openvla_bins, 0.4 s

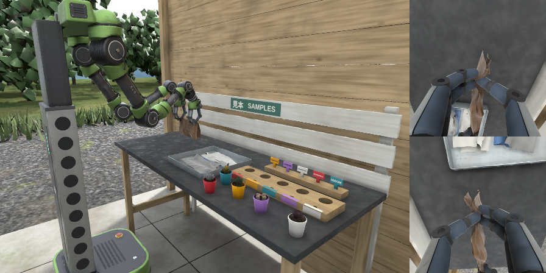R -64 -90 1700, 1 97 25, -80 16 -58, 0, tips 0 -4 140, 12 8 144, -12 8 144. L -170 -123 1834, 1 97 24, 79 -15 59, 0, tips 0 6 141, 12 -8 144, -12 -7 144. Base. Camera 1320, -1 -97 -25

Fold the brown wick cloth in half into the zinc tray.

128 128 128 128 128 128 0 128 128 128 128 128 128 128 128 128 128 128 128 128 128 128 1 128 128 128 128 128 128 128 128 128 123 29 128
